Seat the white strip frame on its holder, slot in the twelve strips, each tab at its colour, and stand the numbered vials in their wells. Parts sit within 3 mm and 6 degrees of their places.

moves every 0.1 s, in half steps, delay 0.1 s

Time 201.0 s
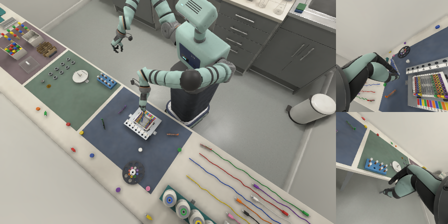C567 R409704452500600500407500463008t512524605i513553605m505536563e467628518 L457707340496598479509521597000t513467605i514455606m506463556e519635339

L494588515495536504500e478566482
L498590510495534504500
L501588507495532504500
L504572505497526503500
L504552499497518503500
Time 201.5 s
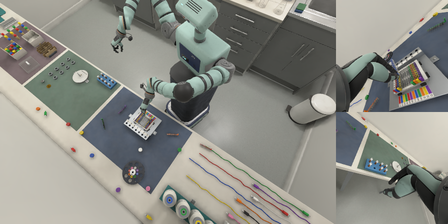C567 R409704451500600500407500463008t512524605i513553605m505536563e467628518 L454732345487596476539527588000t513467605i514455606m506463556e513652335

L504528499500510503500
L504510499
hold
hold
hold
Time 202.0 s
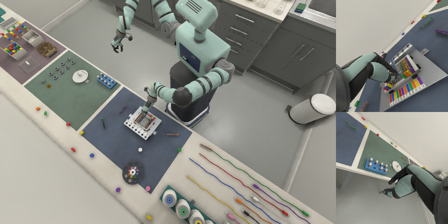C567 R409704452500600500407500463008t512524605i513553605m505536563e467628518 L454740345483596477547528584000t513467605i514455606m506463556e513658333

hold
hold
L503496497
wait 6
L503498503502506496500
L502498506503512495500
